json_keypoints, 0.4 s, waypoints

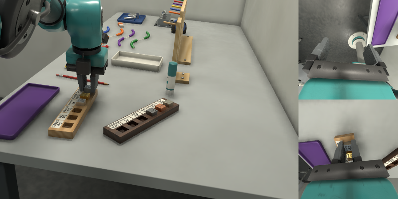R 805 109 41, 13 6 -99, 40 -92 -1, 19. L 644 391 202, 0 0 -100, 0 -100 0, 94. Camera 218 -356 384, 80 39 -45, 47 -88 8
{"right": {"points": [790.1, 101.5, 159.5, 797.4, 126.6, 40.8, 812.8, 90.7, 40.6]}, "left": {"points": [643.7, 390.7, 322.0, 643.7, 333.7, 202.0, 643.8, 447.7, 202.0]}}

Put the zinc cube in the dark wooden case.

{"right": {"points": [785.2, 77.8, 189.7, 797.8, 93.3, 71.0, 804.1, 74.2, 70.9]}, "left": {"points": [643.8, 390.7, 322.0, 643.8, 333.7, 202.0, 643.8, 447.7, 202.0]}}
